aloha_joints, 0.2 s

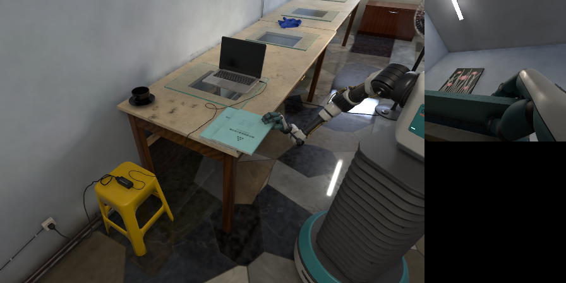R joints -30 41 71 46 90 5, 256 -555 809, 98 -17 6, -6 3 100, 8, tips 13 31 123, 22 55 125, 3 55 125, -13 55 122, -28 54 109. Torso joints 265. Base. Camera 975 246 1579, -35 -68 -65, -88 47 -2
[-0.525, 0.709, 1.245, 0.798, 1.565, 0.084, 0.09, 0.013, 0.031, 0.123, 0.022, 0.055, 0.125, 0.003, 0.055, 0.125, -0.013, 0.055, 0.122, -0.028, 0.054, 0.109, 0.265, 0.000, 0.000, 0.000]

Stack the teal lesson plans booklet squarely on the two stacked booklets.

[-0.526, 0.707, 1.242, 0.796, 1.563, 0.088, 0.24, 0.013, 0.022, 0.123, 0.022, 0.067, 0.125, 0.003, 0.067, 0.125, -0.013, 0.066, 0.122, -0.029, 0.069, 0.109, 0.265, 0.000, 0.000, 0.000]
